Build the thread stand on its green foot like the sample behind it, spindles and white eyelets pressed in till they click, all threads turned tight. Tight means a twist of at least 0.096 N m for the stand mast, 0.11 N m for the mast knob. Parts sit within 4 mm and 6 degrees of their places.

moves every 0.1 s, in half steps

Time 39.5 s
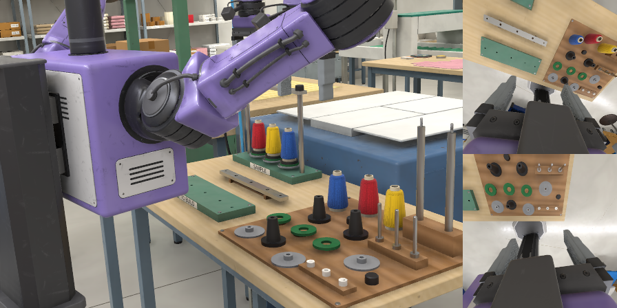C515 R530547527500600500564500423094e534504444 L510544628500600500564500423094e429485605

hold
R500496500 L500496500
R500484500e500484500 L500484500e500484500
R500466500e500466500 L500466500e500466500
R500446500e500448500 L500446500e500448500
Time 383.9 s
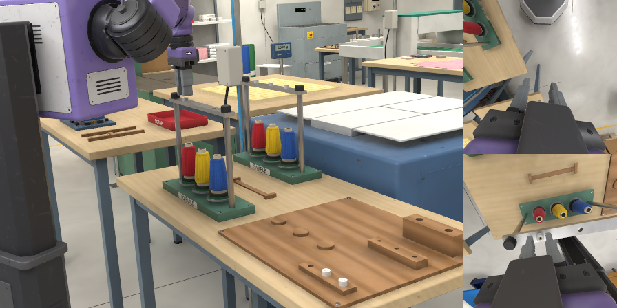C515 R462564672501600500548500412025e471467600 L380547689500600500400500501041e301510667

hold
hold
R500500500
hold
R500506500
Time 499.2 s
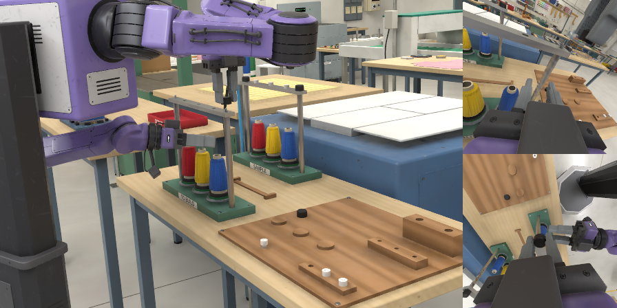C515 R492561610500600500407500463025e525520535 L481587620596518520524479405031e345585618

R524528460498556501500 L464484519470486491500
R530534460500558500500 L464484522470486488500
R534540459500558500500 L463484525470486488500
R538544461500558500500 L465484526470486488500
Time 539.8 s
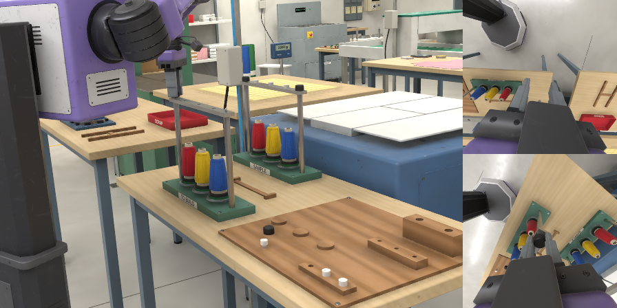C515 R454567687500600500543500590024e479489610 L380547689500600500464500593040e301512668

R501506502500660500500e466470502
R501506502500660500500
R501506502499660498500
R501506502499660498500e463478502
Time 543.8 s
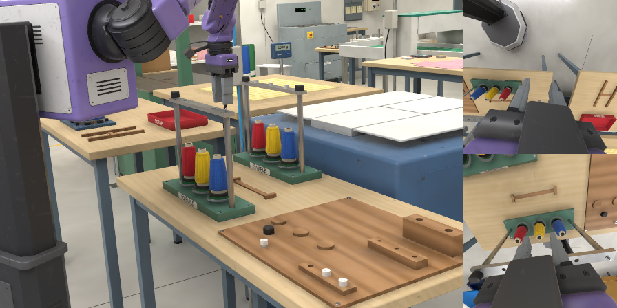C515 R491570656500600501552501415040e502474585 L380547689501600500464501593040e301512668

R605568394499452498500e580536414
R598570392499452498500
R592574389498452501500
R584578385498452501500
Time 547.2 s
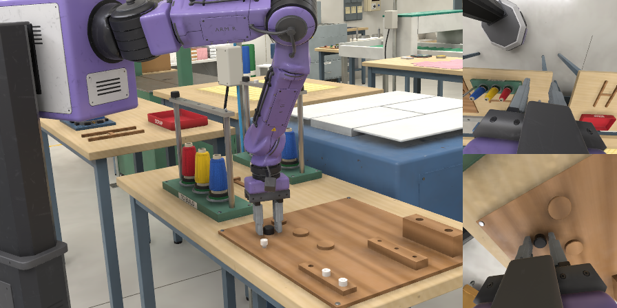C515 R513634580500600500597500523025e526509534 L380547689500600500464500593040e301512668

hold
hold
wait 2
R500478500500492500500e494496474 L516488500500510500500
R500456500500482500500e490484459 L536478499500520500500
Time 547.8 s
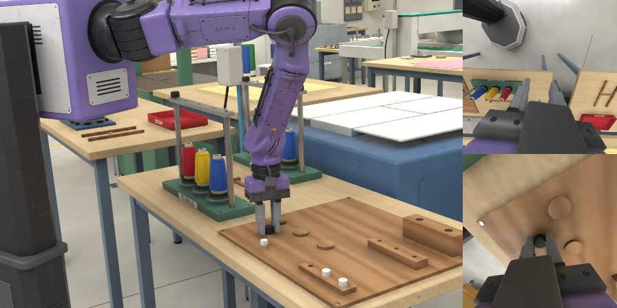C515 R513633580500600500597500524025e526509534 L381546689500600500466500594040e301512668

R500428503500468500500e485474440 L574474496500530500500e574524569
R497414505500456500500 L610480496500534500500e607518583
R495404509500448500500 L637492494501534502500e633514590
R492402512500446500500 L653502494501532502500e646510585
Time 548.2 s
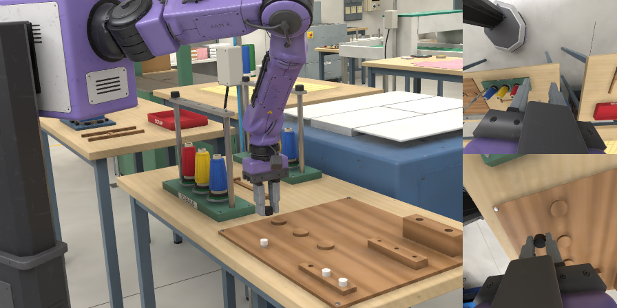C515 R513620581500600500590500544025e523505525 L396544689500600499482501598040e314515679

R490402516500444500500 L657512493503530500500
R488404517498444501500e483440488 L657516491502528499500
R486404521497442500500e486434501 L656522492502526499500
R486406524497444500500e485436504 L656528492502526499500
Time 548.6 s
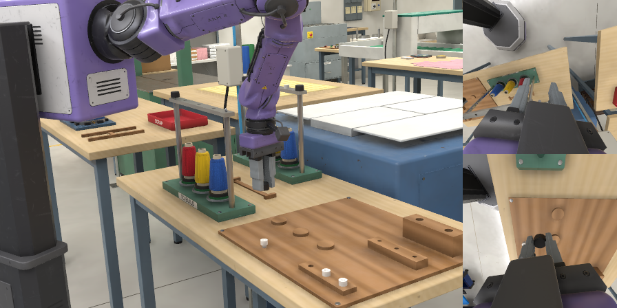C515 R511606584500600500574500568025e520497521 L419546688499600500496500600040e336516689

R486410527500444500500e483440504 L654534493502526499500
R484412528500444500500e482448500 L654540493500526497500
R481414531500444500500e483456498 L651548493500530497500
R481416534500444500500 L643554492500532497500
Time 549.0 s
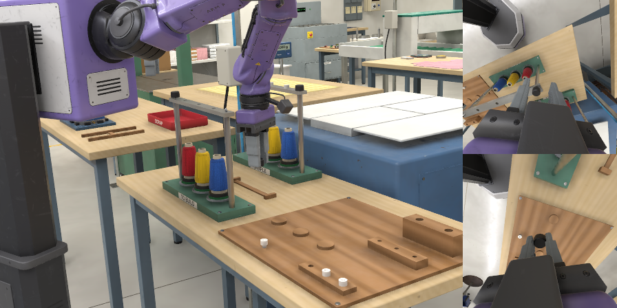C515 R508593588501600500551500586025e518488521 L441552688499600500510500600040e358518691

R479420535498444501500 L613556493500532497500
R479422538500442500500 L580552497500530497500
R478426539500442500500 L546538499
R476426540500444500500e495482509 L520522499499512498500
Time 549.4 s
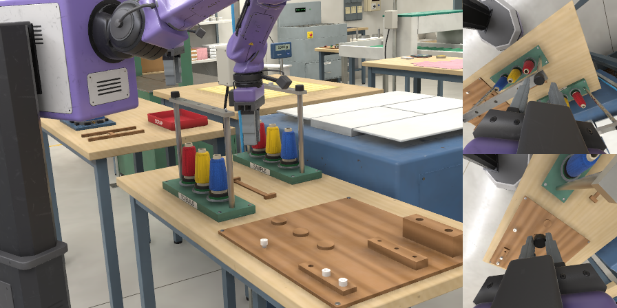C515 R506581593501600500524500597025e516484522 L454559687500600500524500597040e371520689

R477430542500444500500 L506510501
R477434542500444500500 L500504500500502500500
R477438542498444501500
R479442540498444501500
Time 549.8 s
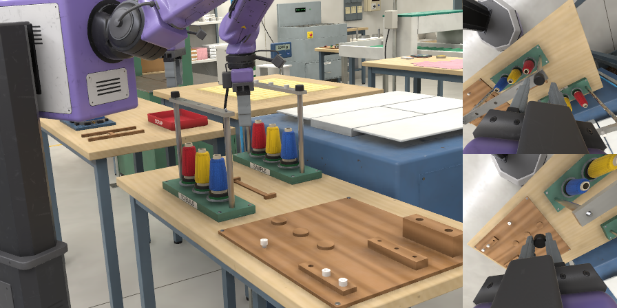C515 R502571600501600500496500600025e516481525 L454559687500600500525500597040e372520689

R477444542501444502500
R477448542501444502500
R477452542501444502500
R479456540500444500500
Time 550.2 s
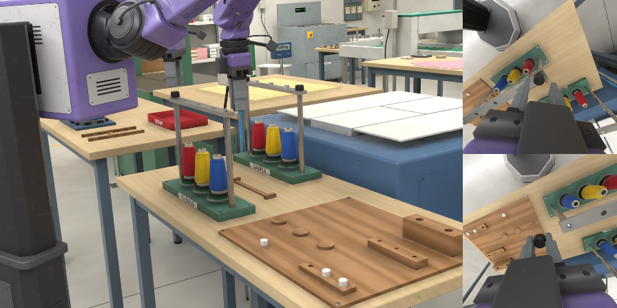C515 R499564606500600500468500595025e515477529 L454559687500600500525500597040e372520689

R478460539500444500500e502490532
R479462538500444500500
R481466536500444500500
R481470534500444500500
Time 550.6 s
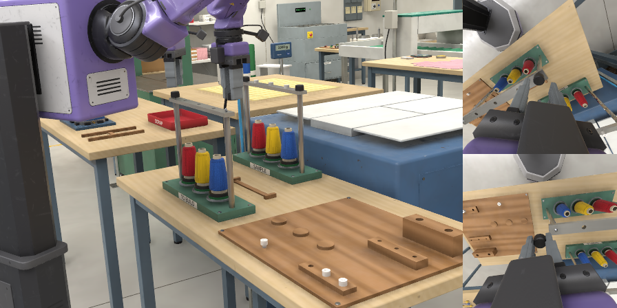C515 R496558611501600500442500582025e515476534 L454559687500600500525500597040e372520689

R482476532501444502500
R483480530501444502500
R486484527501444502500
R487488526500444500500
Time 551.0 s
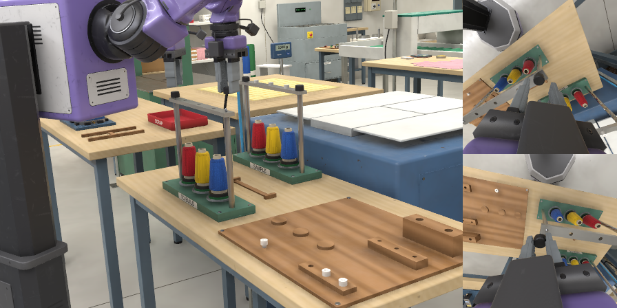C515 R493555616500600500421500562025e516475538 L454559687500600500525500597040e372520689

R489492522500444500500
R490496519500444500500
R491502515500444500500
R493506511500446500500
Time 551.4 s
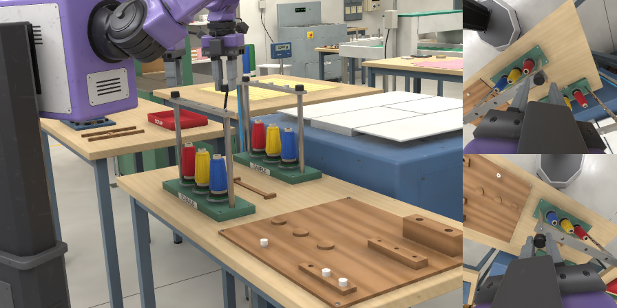C515 R492555618500600500407500537025e516476541 L454559687500600500525500597040e372520689

R495508507500452500500
R498508504501460502500
hold
R500504500
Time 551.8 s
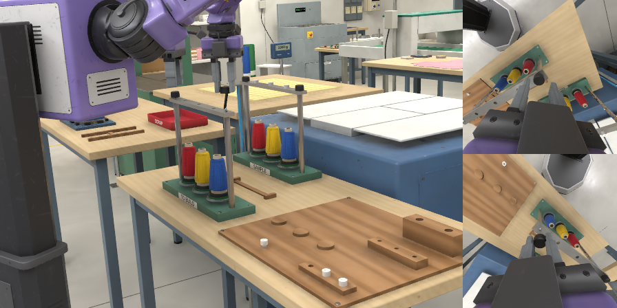C515 R492556619500600500402500518025e518478542 L454559687500600500525500597040e372520689

R500502500500494500500
hold
hold
hold
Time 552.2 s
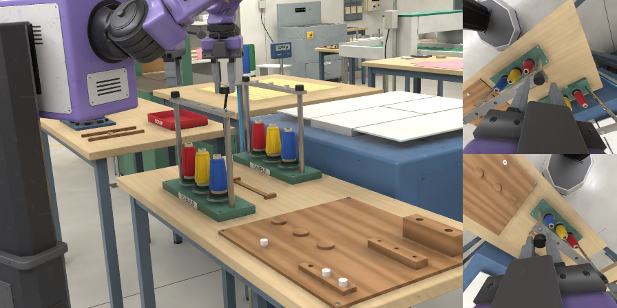C515 R492556619500600500401500516025e518478542 L454559687500600500525500597040e372520689

hold
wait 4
R498518501e506510508 L499514498
R498536501e510516512 L497528497
R498548501e511520517 L497542497
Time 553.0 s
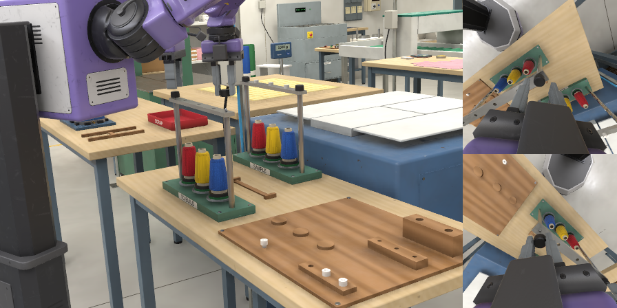C515 R492559619500600500401500516025e518479543 L454561687500600500525500597040e372521689

R500550500 L499548498
R499540498 L499538498
R499526498
R499516498
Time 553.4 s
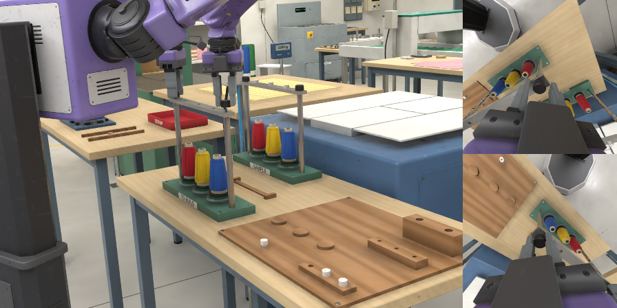C515 R492565619500600500401500516025e519481545 L454567687500600500525500597040e371524688

R499510498
R500510500
R500510500
R500508500
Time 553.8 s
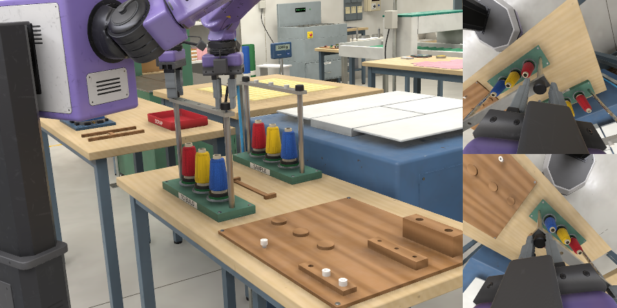C515 R491566619500600500401500516025e520482546 L454567686500600500525500597040e371525688

hold
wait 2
R501502502
R501504502500508500500
R501504502500546500500
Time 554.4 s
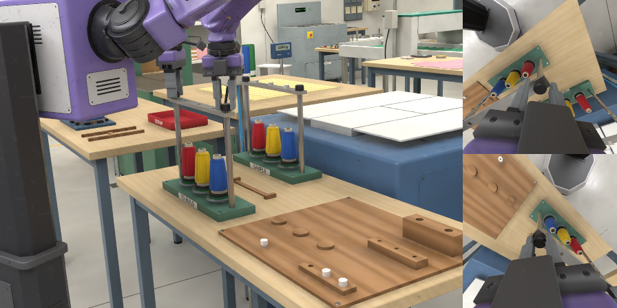C515 R491566619500600500402500517025e520482546 L454567686500600500525500597040e371525688

R500504500500592500500
R500504500500630500500e479460512
R500504500500652500500
R500504500500662500500
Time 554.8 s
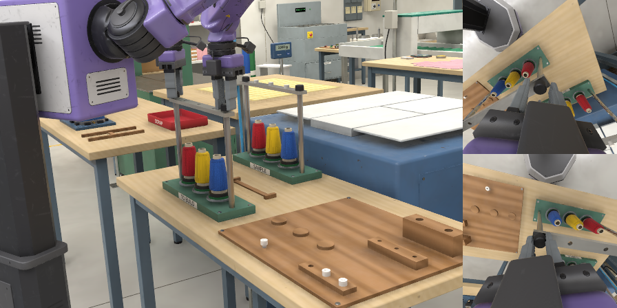C515 R491566619500600500429500570025e517477547 L454567686500600500525500597040e371525688

R500504500500664500500e462444523
R500504500500666500500
R500504500500666500500
R500504500500666500500e447440530
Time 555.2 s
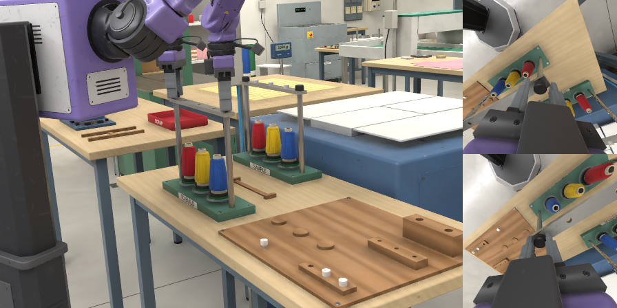C515 R491566619500600500504500600025e511468550 L454567686500600500525500597040e371525688

R500504500500666500500
R500504500500666500500
R500506500500666500500
R500506500500666500500e423444542
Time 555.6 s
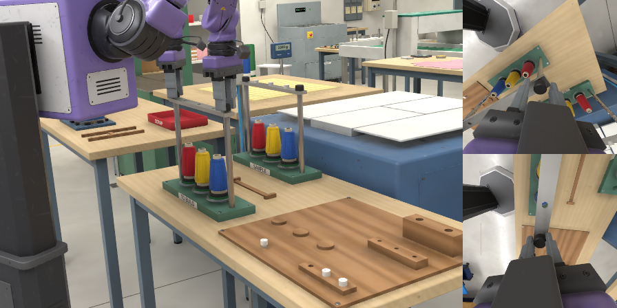C515 R491566619500600500577500564025e502459555 L454567686500600500525500597040e371525688

R500506500500666500500
R500506500500668500500
R500506500500668500500
R500506500500668500500
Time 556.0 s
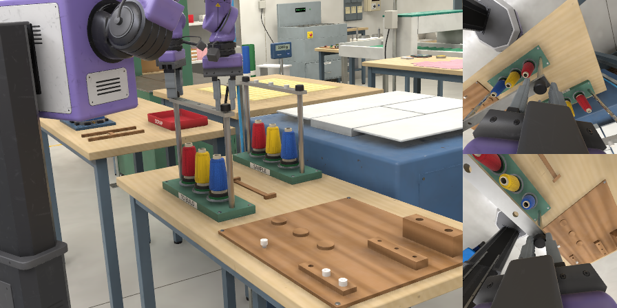C515 R491566619500600500599500486025e490451561 L454567686500600500525500597040e371525688

R500506500500666500500e417474547
R500506500500666500500
R500506500500666500500
R500506500500666500500
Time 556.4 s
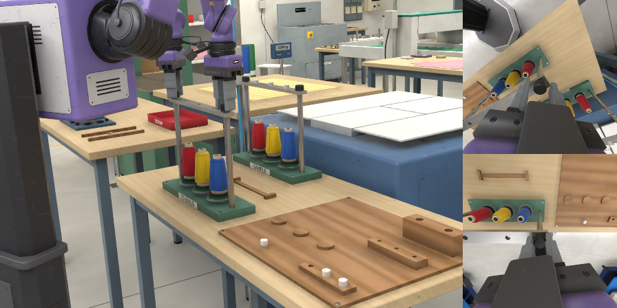C515 R491566619500600500556500417025e477447567 L454567686500600500525500597040e371525688

R500506500500666500500
R500506500500666500500
R500506500500658500500
R500506500500620500500
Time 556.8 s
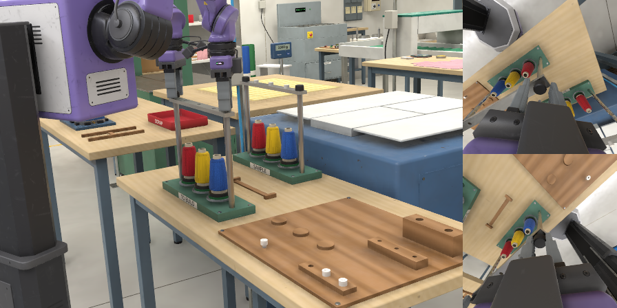C515 R491566619500600501478501402025e465446573 L454567686500600500525500597040e371525688

hold
hold
R500506500498514501500
hold
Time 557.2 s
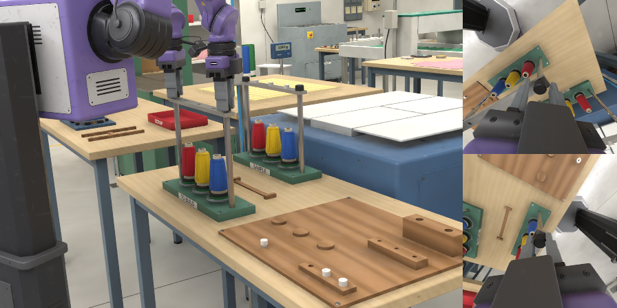C515 R491566619500600501457501410025e461447575 L454567686500600500525500597040e371525688

hold
hold
R500506500500500500512 L501500502500500500496
hold
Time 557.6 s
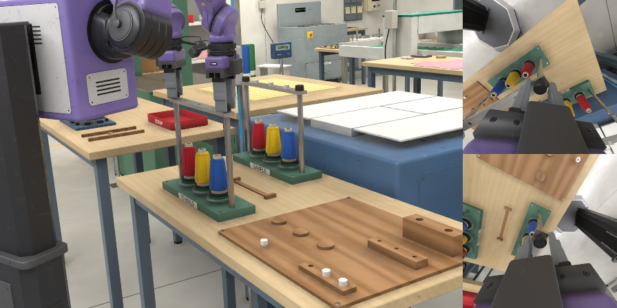C515 R491567619500600500456500410037e461447576 L454567686500600500525500597036e371525688

hold
L500500500
R499498498500494500500 L499500498500494500500
R499498498500458500500e526498487 L499500498500464500500e500516497
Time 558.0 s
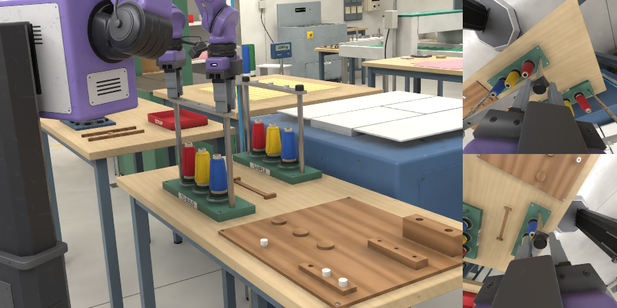C515 R491567619500600500457500410037e461447576 L454567687500600500524500597036e371525688

R500500500500416500500 L500500500500428500500
R500500500500380500500 L500500500500398500500
R502500499500362500500 L500500500500382500500
R500500500500354500500 L500500500500376500500
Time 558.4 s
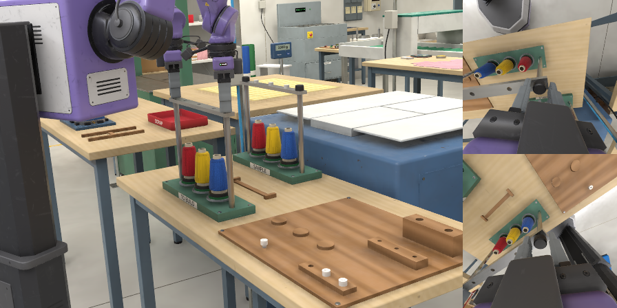C515 R491567619500600500512500401037e468446572 L454567687500600500477500597036e371528688

R500500500500352500500 L500500500500374500500e507534489
R500500500500350500500 L500500500500372500500
R501500502500350500500 L500502500500372500500
R501500502500350500500e582522459 L500502500500372500500
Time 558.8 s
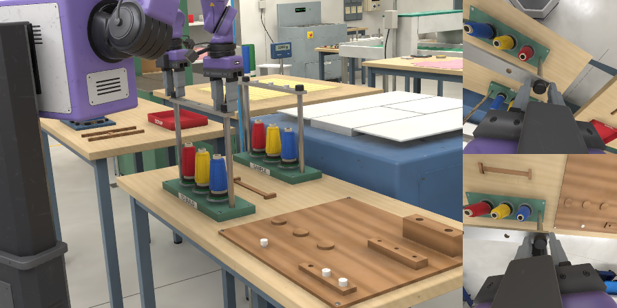C515 R491567619500600500578500437037e478448567 L454567687500600500423500563036e372533686

R501500502500350500500 L500502500500374500500
R500498500500350500500 L500500500500374500500
R500500500500350500500 L499500498501372502500e506516492
R500498500500350500500 L499500498501372502500e505508496
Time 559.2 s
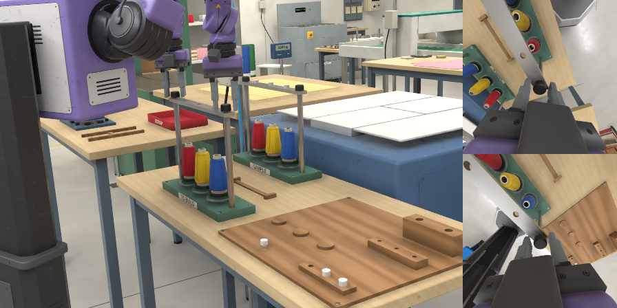C515 R491567619500600500600500509037e491452561 L454567687500600500400500504036e373537684

R500500500500350500500 L500500500501372502500e503504497
R503500500500352500500 L500500500500372500500e500500500
R503500500500352500500 L500500500500372500500
R501500502500352500500 L500500500500372500500e500498500
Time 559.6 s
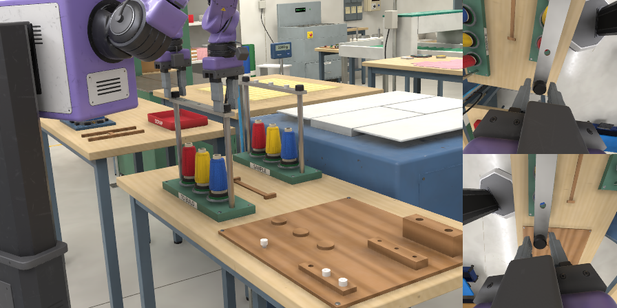C515 R491567619500600500566500575037e502459555 L454567687500600500418500443036e374537684

R500500500500350500500 L500500500500372500500
R500500500500350500500e558562470 L500500500500372500500e501498502
R500498500500350500500 L500500500500372500500e500494503
R500500500500350500500 L500500500500372500500
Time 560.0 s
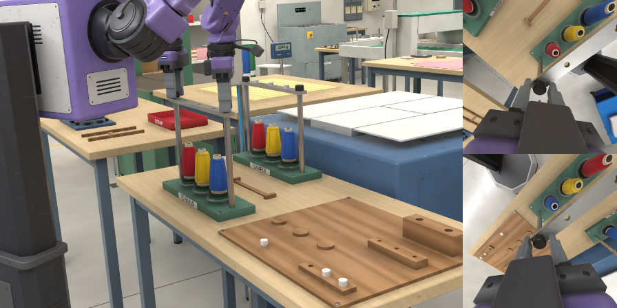C515 R491567619500600500496500600037e511467551 L454567687500600500470500405036e374538684

R500498500500358500500 L500498500500378500500e498498501
R500500500500392500500 L500500500500410500500
L499500498500444500500
hold
